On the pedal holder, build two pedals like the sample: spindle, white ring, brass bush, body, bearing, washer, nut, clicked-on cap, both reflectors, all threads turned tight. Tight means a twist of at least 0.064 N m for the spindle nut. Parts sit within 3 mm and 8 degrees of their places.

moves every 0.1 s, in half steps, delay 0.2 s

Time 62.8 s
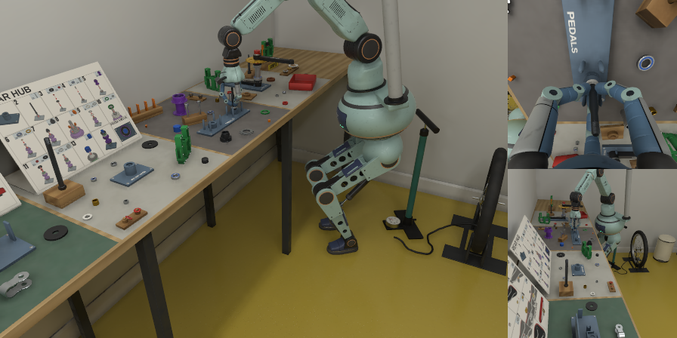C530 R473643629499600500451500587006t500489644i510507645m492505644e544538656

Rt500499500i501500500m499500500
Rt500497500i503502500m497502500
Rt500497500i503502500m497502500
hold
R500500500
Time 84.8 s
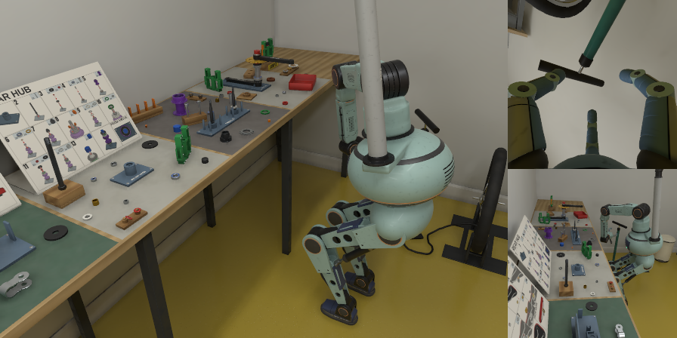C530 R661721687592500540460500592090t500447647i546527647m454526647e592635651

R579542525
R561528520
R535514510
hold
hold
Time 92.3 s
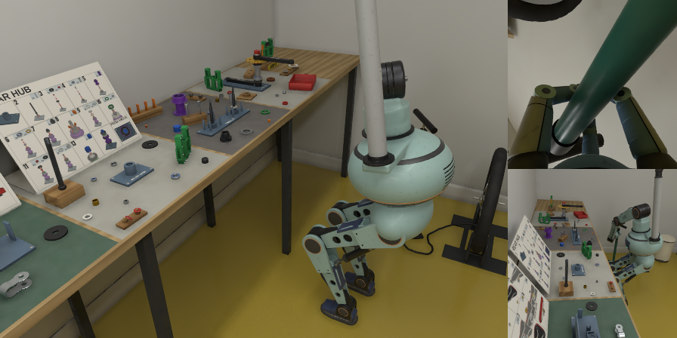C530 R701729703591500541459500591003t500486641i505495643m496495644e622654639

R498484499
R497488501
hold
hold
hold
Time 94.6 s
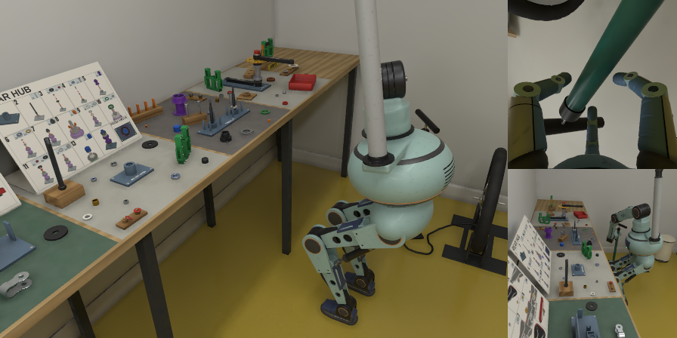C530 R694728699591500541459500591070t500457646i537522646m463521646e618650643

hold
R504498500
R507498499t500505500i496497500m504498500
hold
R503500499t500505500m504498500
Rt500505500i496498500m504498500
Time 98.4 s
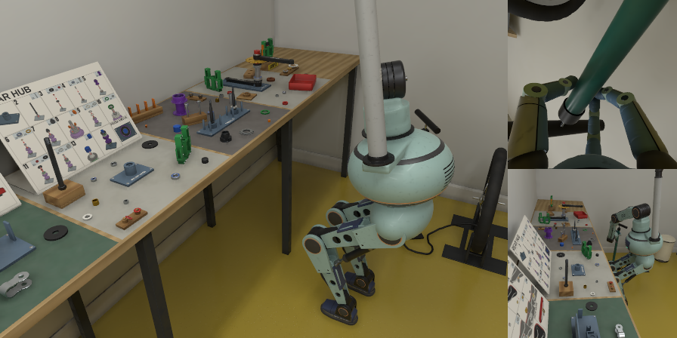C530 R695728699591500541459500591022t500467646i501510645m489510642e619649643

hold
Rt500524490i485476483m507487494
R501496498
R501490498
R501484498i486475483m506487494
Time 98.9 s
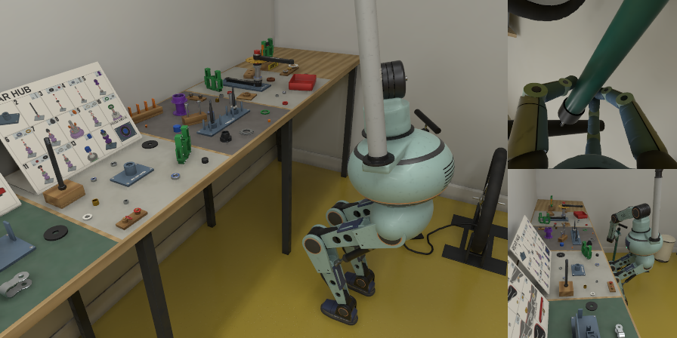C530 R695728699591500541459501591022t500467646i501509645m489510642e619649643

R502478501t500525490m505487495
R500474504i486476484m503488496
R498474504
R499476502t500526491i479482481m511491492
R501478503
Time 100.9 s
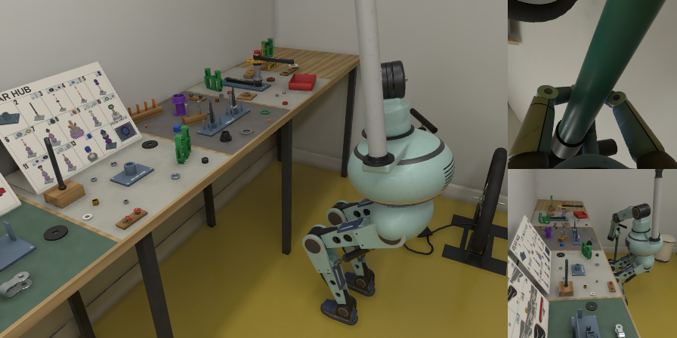C530 R702725702591499541459488590002t500488641i498497644m490499640e623649642

R506512501505500503500i464481455
R502510501
R498508499504500502500
Rm534488471
hold
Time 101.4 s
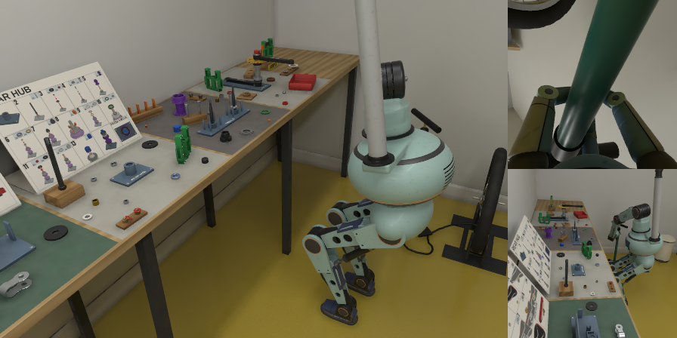C530 R704726704591499541460484590002t500488641i498497644m489499640e624653639

hold
R497514497
R497520497
R495522496503500503500
R496518500505498504500
R496514500507500503500m534487471
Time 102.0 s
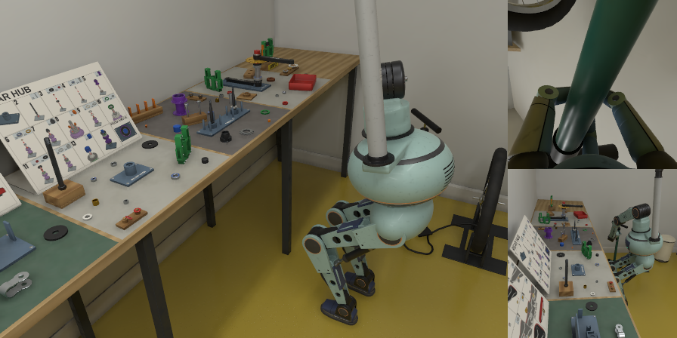C530 R704729703591499541460483590001t500489641i498497644m489499640e624656637

R496512498511500505500
R496510498516500508500
R496506500522500510500
R494502499523500513500
R494500499523500513500
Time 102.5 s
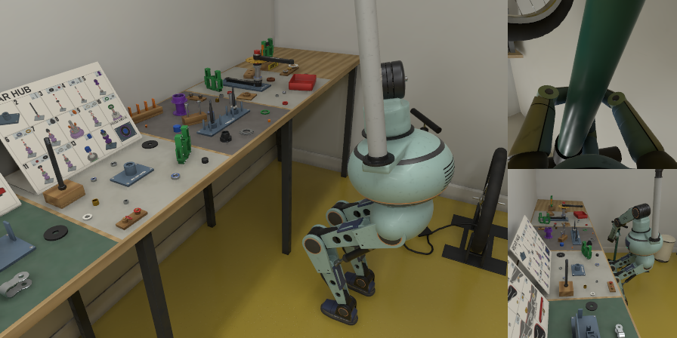C530 R704730704591499541460473588001t500488641i498497644m490499640e624659635

R496498500522500510500
R496494500516500508500t500523484
R499490497512500508500
R500484500510500507500
R499478502511500505500t500523484m534487470
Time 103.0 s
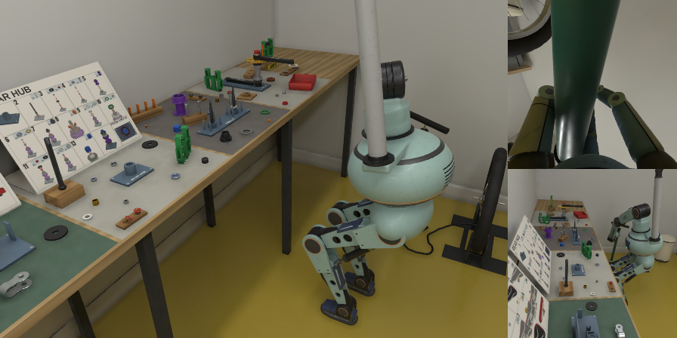C530 R703729704591499541463456582001t500489641i498497644m490499641e623656638

R498474504
R501474503505500504500
R502476501502500505500
R501476503i462481453
R500482500
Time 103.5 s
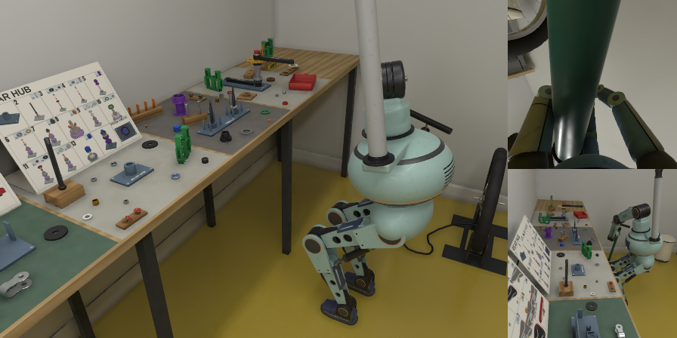C530 R703724704591497541463451579000t500489641i499497645m491499641e624649641

R500484500
R500488500
R501492498
R500492500502500505500
hold
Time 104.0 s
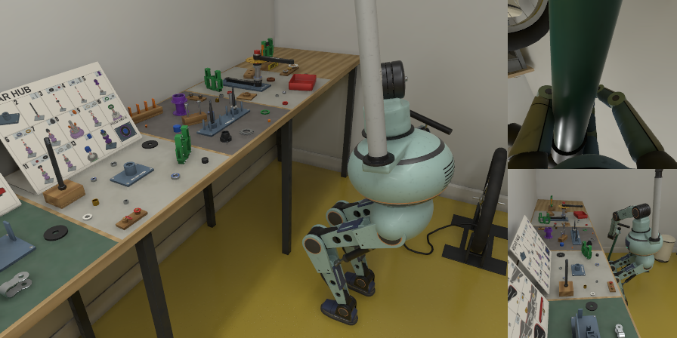C530 R703720704591499541464451579000t500489641i499497645m491499641e624644644

R500496500503500503500
hold
hold
R502494501
R502492501
R500488500
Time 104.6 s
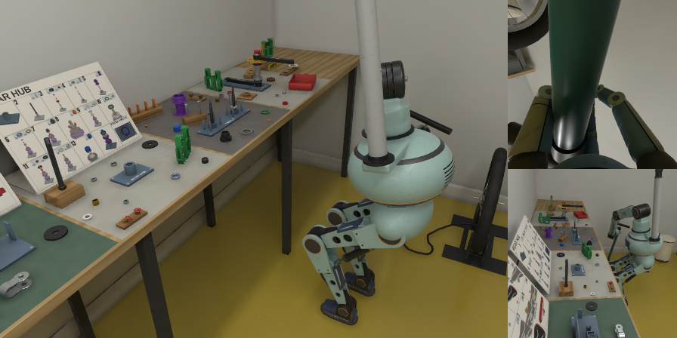C530 R703719704591499541464451579000t500489641i499497645m491499641e624643645

R500484500
R500482500
R501486498t500523484m534487469
R501492498500500500500
R501490498i466482455
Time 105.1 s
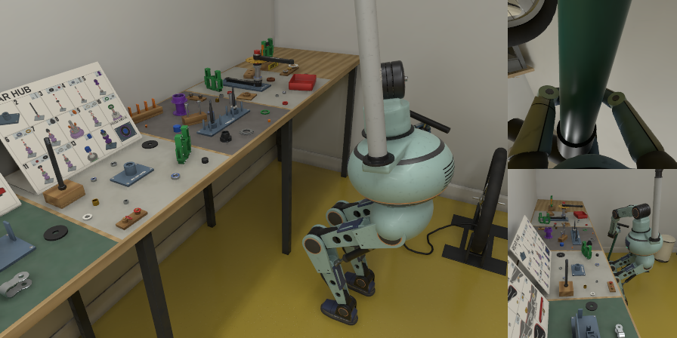C530 R703715704591500541464450579000t500489641i498497645m490499641e624638647

R501492498
R501492498
Ri466482456
Rt500521486i468483460m531488473
Rt500515490i473485469m526491480
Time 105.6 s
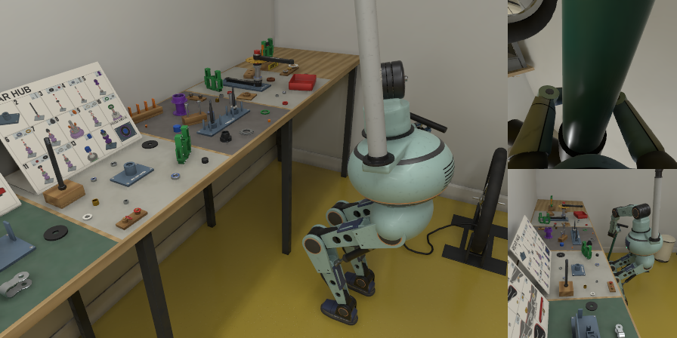C530 R703713704591499541464450579000t500489641i499497644m491499641e624636647

Rt500509494i479488478m519495487
Rt500503498i486492486m512498493
Rt500497500i493496492m504503498
Rt500491503i501500499m496507503
Rt500490503i503501501m493508504
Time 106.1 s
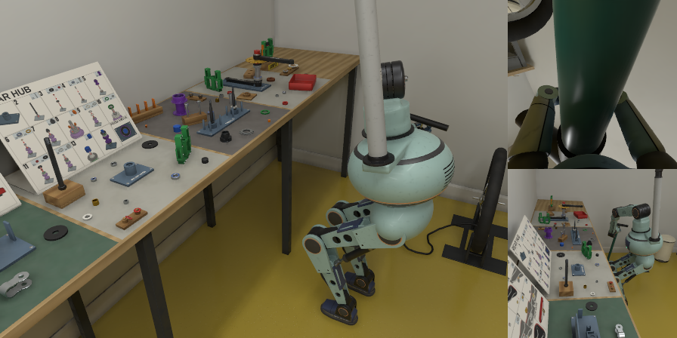C530 R703713704591498541464450579000t500487641i500498644m491499641e623637647

R502498501t500495502i500501500m495505503
Rt500513493i483491485m513492489
Rt500528484i470484467m529483473
Rt500530480i469483461m532482467
Rt500523486i477487473m524485477
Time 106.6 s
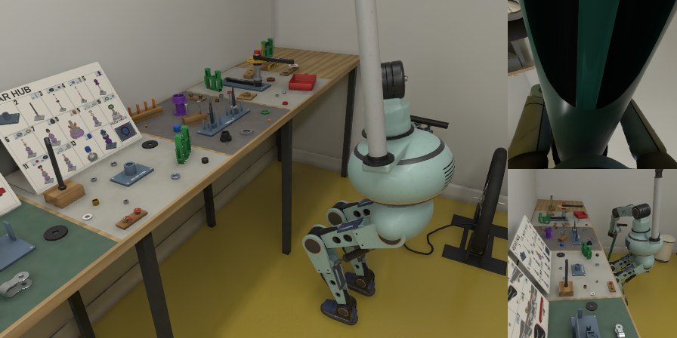C530 R703713704591498541464450579005t500484642i498495640m491503641e624636647

Rt500508495i502501505m508491491
Rt500496503i519510526m486501514
Rt500491506i523513528m480505518
Rt500490507i523514524m479505517
R501500498t500491506i523515519m480503512
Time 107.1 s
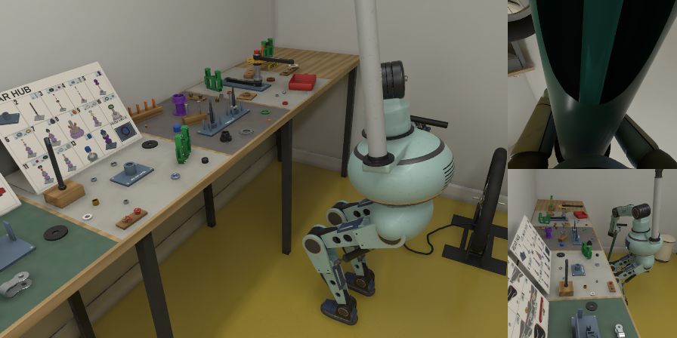C530 R703713704591499541464450579013t500495637i478483622m512500629e624636647

R500500496t500494504 B501498500
R500500491t500496502 B502496500
R500500487 B503494500
R499498482t500501499i506503504 B505492500
R500498480t500513494i488493491m514490490 B506491500
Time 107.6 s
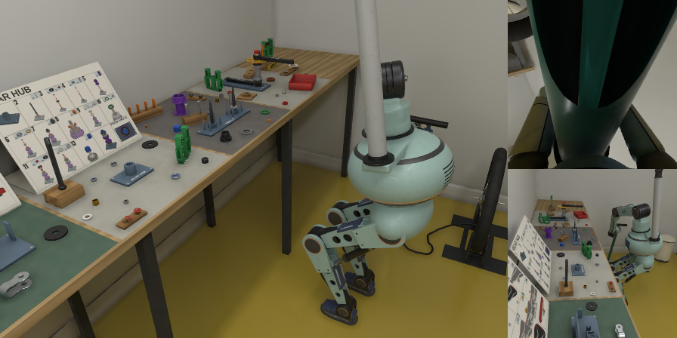C530 R703713704591499541464450579006t500483645i500497642m490507645e624635649

R500500500500500500500t500525484i472484471m529482474 B500500500
Rt500531477i465481457m535479462
Ri466482458m532481464
Rt500527479i466483459m530483466
R500502504t500526479i467484459m529483467
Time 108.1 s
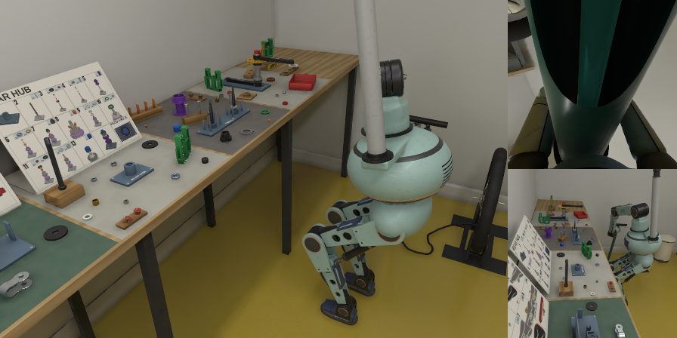C530 R703713703591499540464450579000t500488643i502497643m494501641e624635650

Rt500525479m528483467
Ri467485460
Rt500524480m527484467
Rt500523481i468486462m526484468
Rt500522481i468487462
R500500500500500500500t500521481i469488463m526484469
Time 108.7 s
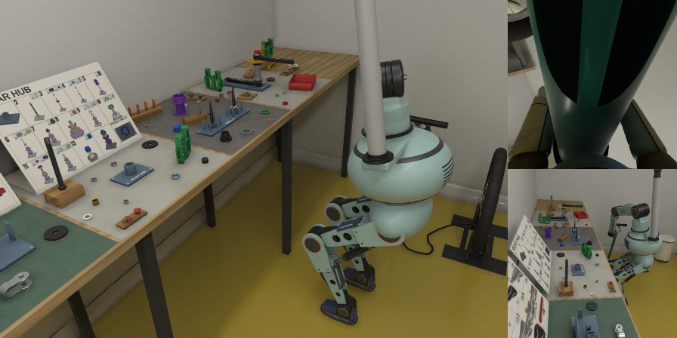C530 R703713704591499541464450579000t500489640i502497641m494501639e624635651

Rt500521482m526484470
Ri470488465
hold
Ri471487466m526485471
Rm526485472
Rt500521484
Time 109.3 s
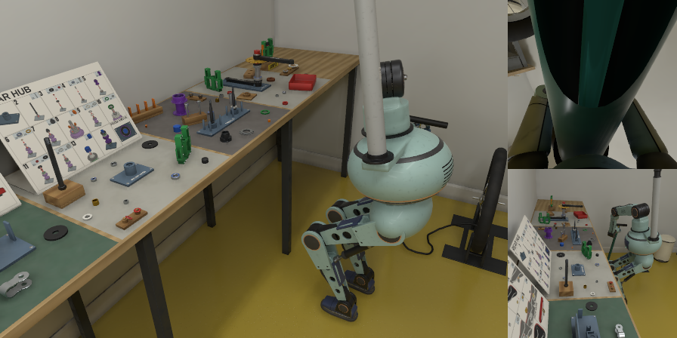C530 R703713704592499540465451579000t500488639i502497640m494501638e624635651

Rt500521484i471487467
Ri471486467
Rt500520485i473487470m524486475
R502500496t500516490i477490478m519489482 B501499500
R502500492t500511494i482493486m514492489 B502497500
R499500488t500506497i488496492m508496495 B502495500
R499500484t500501500i495500498m501500500 B503493500
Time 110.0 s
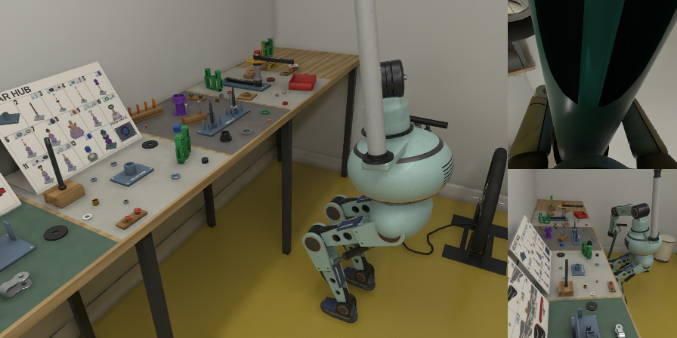C530 R703713704592499540465451579000t500486640i502496639m494500638e624635651

R498500479t500495503i502504504m495503505 B505491500
R498500477t500493503i505505505m492504505 B506489500
R498498475t500495503m494503504 B506487500
R497498472t500510496i488494492m511494493 B507487500
R498498471t500526485i471484472m528484476 B507487500
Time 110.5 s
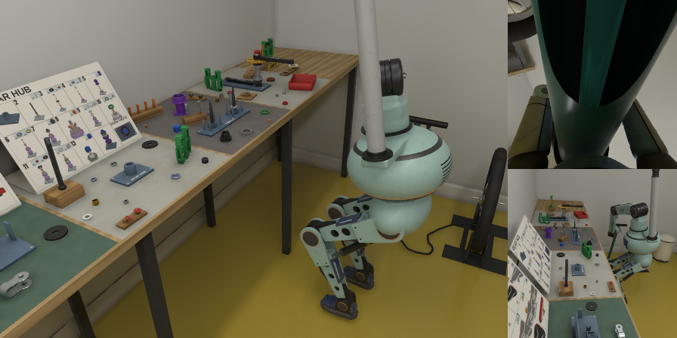C530 R702713703591499540464451579009t500480643i505500644m488504643e625632658

R496498470t500533478i464481459m535480464 B507487500
R498500471t500525482i469484465m530485470 B506487500
R497500472t500518487i474487474m524489479 B506487500
R498500475t500512492i479491482m517492487 B506488499
R498500479t500506496i486495490m510496493 B505490499
